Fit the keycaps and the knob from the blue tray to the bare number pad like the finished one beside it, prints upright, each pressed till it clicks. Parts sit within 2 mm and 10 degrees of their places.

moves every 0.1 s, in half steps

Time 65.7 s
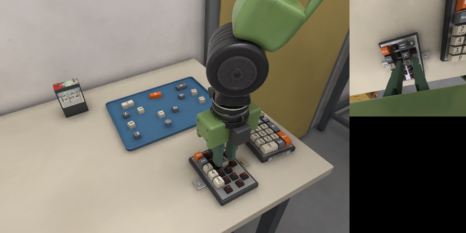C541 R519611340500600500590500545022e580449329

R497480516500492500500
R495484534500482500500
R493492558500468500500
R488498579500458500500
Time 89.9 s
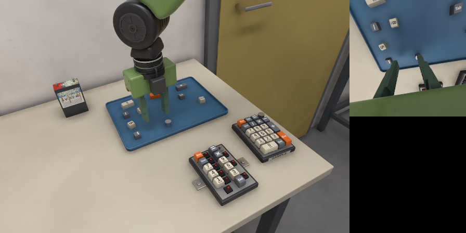C541 R480606377500600499587500550045e561466350

R432500576502498500500
R430504574
R433510572500498502500
R445516560500498502500
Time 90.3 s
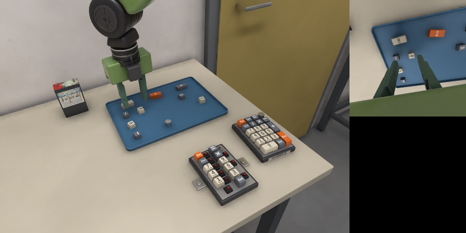C541 R465607393501600499586500551045e553477360

R461520543
R475518525
R487514516
hold
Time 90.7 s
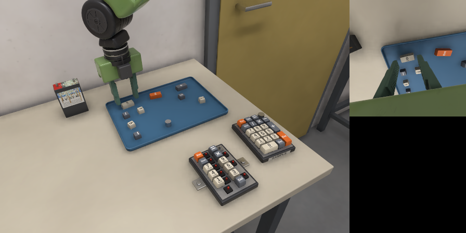C541 R459611400500600499586500551045e548484364

R498502500
hold
hold
hold
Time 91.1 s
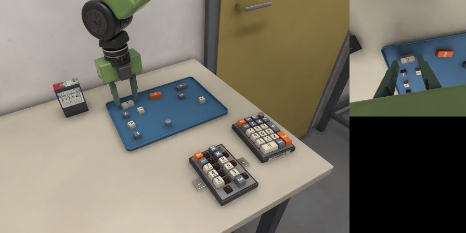C541 R459611400500600500586500551045e548484364

R500512500
R498524500
R498520500
hold
